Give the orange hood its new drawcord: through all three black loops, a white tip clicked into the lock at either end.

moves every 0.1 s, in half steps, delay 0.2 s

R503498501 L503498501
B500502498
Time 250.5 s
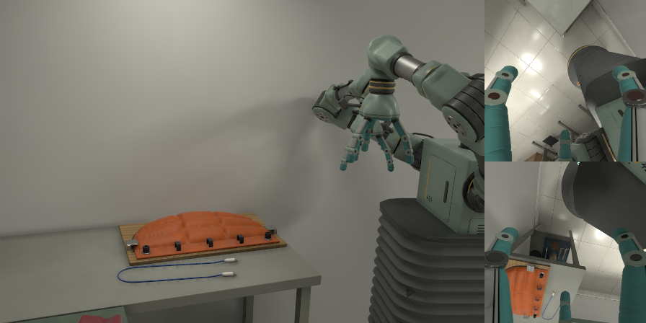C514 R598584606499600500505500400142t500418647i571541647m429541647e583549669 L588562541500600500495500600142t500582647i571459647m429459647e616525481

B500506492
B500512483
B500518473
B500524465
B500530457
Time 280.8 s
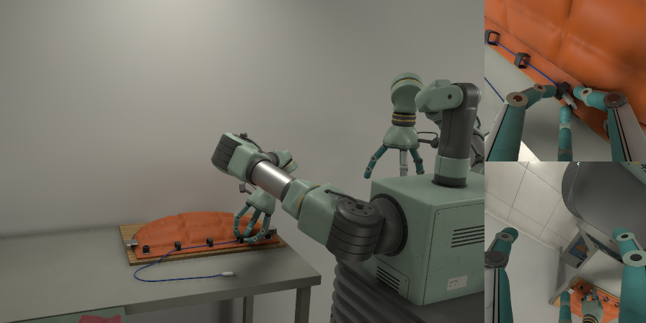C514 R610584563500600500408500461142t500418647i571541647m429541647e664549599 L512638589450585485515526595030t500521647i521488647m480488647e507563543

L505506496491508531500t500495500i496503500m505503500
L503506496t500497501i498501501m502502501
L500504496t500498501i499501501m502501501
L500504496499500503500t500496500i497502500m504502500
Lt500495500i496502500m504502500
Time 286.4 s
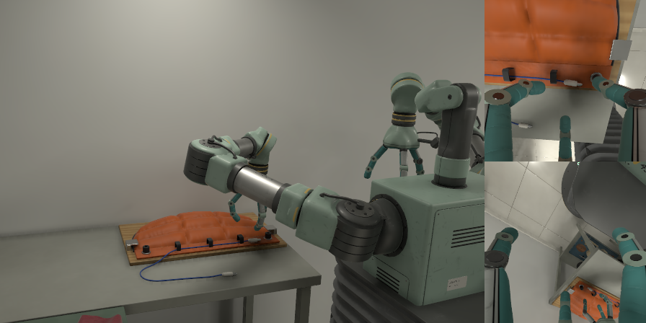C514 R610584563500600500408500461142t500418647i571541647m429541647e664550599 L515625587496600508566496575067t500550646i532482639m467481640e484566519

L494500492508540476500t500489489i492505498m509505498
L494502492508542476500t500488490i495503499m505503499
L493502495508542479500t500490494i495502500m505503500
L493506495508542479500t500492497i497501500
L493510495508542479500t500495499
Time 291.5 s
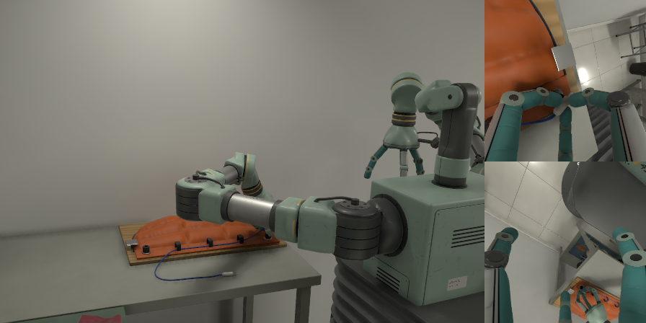C514 R610584563500600500408500461142t500418647i571541647m429541647e664550599 L530637596541587527573451548012t500514632i512493632m488494632e480587515

L496502497508504489500t500501500i501500500m499500500
Lt500502500i502499500m498499500
L502498499t500503500i502498500
Lt500502500
Lm498499500
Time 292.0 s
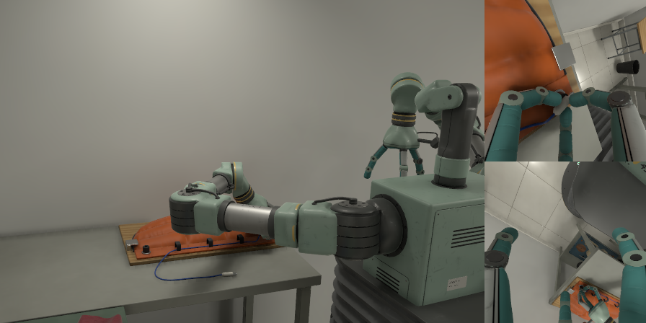C514 R610584563500600500408500461142t500418647i571541647m429541647e664550599 L529638596549582530570442542015t500516632i514493632m486493632e478591511

Lt500501501i501499500
L501498497501498497500m499499500
L501500497508494485500
L500500496517490472500m500499500
L497500495526490461500
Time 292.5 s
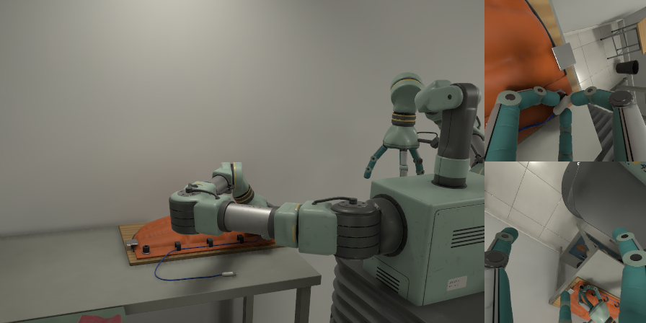C514 R610584563500600500408500461142t500418647i571541647m429541647e664550599 L529638596550581531569441542019t500517632i515491632m485492632e478592510

L495500494529492455500
L495500494532496451500
L496500495531496454500t500496500i497502500m503502500
L496498495524498466500t500495500i496502500m504502500
Lt500495500i496502500m504502500
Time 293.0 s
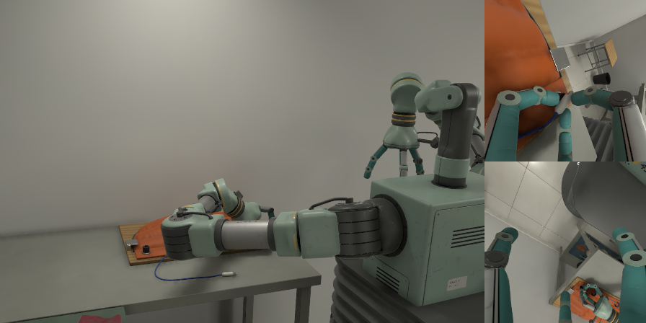C514 R610584563500600500408500461142t500418647i571541647m429541647e664550599 L529638596568556546546417532018t500517633i515491632m485491632e476605499

L499496498507500492500t500496500i496503500m504502500
Lt500500499i499501499m501501499
Lt500499498i497502497m503502497
Lt500498498i496501497
Li496502498m504502498
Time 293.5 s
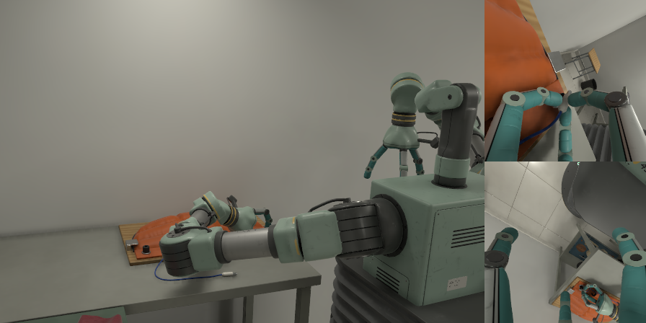C514 R610584563500600500408500461142t500418647i571541647m429541647e664550599 L528637596573547550539412527011t500513632i512494632m488494632e476609496

hold
Lt500498499
hold
hold
L504490498t500493496i491504494m509504494
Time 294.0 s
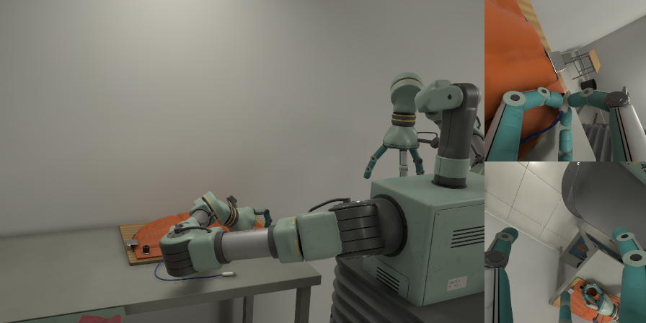C514 R610584563500600500408500461142t500418647i571541647m429541647e664550599 L528637596573547550539412527009t500513632i511494632m489494632e476609496

L504482498499500503500t500487491i483509486m517509486
L504472498491500513500t500482486i477512478m523512478
L501468497482500527500m522512479
L501466497472500542500
L502472499462500554500
L502478499459500562500
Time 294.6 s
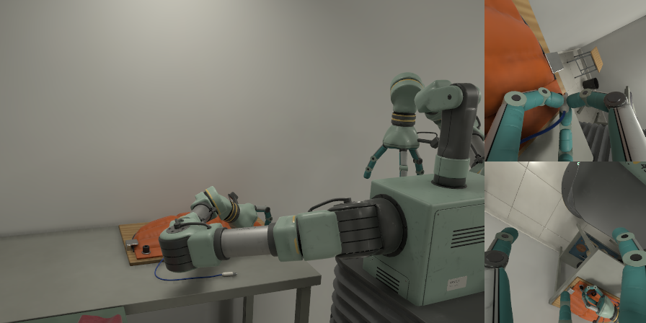C514 R610584563500600500408500461142t500418647i571541647m429541647e664550599 L528634596569555547545416531007t500511632i510495631m490495631e475602499

L503482501456498565500
L503486501454498566500
L504488503456498565500
L504490503462498556500
L504492503471500545500
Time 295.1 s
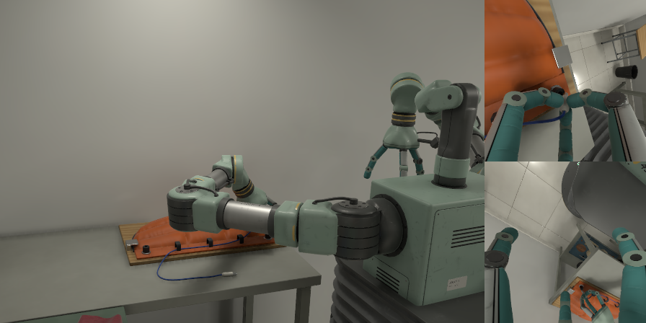C514 R610584563500600500408500461142t500418647i571541647m429541647e664550599 L528632595540588527572452550007t500511632i510495631m490495631e480583515

L503494501483500528500
hold
hold
hold
hold
